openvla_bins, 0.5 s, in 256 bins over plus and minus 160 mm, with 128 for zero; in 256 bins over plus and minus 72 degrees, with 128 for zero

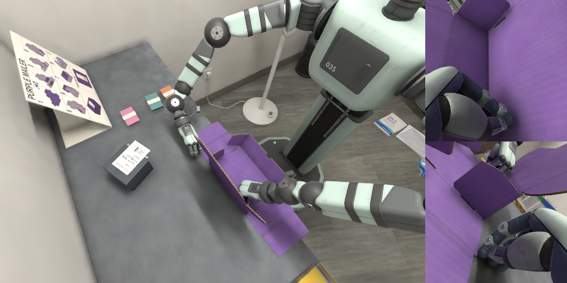R -61 39 810, 16 77 62, 42 52 -75, 0, tips 12 46 102, 20 38 101, 2 43 106, -10 42 102. L 120 187 718, -4 57 82, 90 38 -22, 0, tips 7 -34 104, 16 -30 100, 3 -43 107, -10 -39 102. Base. Camera 1510, 0 -50 -86

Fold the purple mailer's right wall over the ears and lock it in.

136 121 132 128 131 131 1 128 128 128 128 128 128 128 127 127 128 128 128 128 128 128 128 128 128 0 128 128 128 128 128 128 128 128 128 128 128 128 128 128 128
